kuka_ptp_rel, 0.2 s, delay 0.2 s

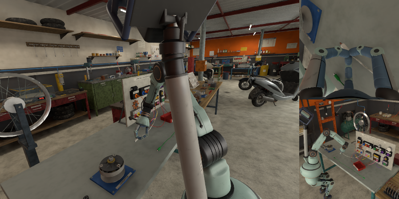R joints 24 24 105 -141 -68 -145, 404 -45 837, -7 59 -80, 11 -80 -60, 1, tips 0 -7 130, 9 3 133, -9 3 133. Torso joints 142. Base. Camera -187 489 1333, 63 -72 -28, -76 -65 -5

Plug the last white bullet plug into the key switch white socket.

PTP_REL {A1 0.90, A2 -2.77, A3 -0.19, A4 -0.08, A5 -1.29, A6 2.54}
GRIP(0.0)
